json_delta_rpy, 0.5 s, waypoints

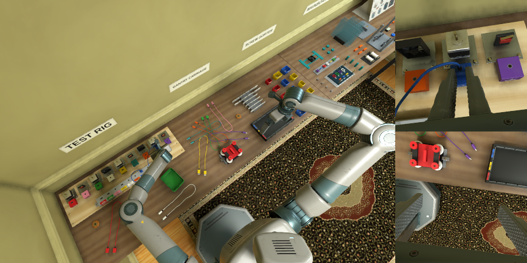R 437 -460 404, 0 0 -100, 0 -100 0, 128. L 816 89 59, 59 1 -81, 1 -100 0, 16. Base. Camera 297 123 1353, 32 -23 -92, -58 -81 0

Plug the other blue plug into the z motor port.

{"right": {"position": {"x": 1.9, "y": 0.0, "z": -0.7}, "rotation": {"roll": 0.0, "pitch": 0.1, "yaw": 0.0}}, "left": {"position": {"x": -2.9, "y": 0.3, "z": -17.9}, "rotation": {"roll": 0.0, "pitch": 1.1, "yaw": -0.1}, "grip": 0.00}, "base": {"forward": 0.0, "left": -0.1, "turn_left": 0.0}}
